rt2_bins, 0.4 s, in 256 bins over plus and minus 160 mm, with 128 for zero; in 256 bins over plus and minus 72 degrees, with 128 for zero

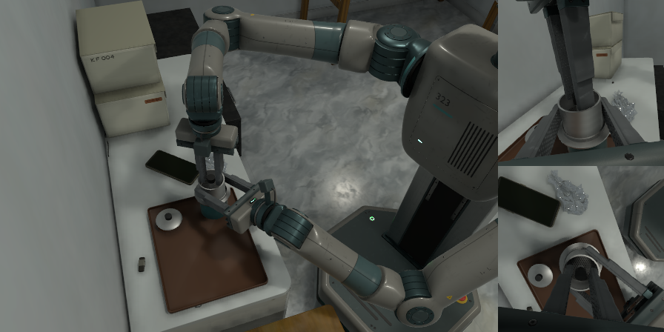R 551 -333 139, 0 0 -100, -65 76 0, 28. L 552 -337 108, 18 -95 -24, -98 -19 0, 65. Camera 862 230 913, -40 -52 -75, -80 60 1

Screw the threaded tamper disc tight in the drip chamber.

0 128 128 128 128 128 128 239 128 128 128 128 128 128 146
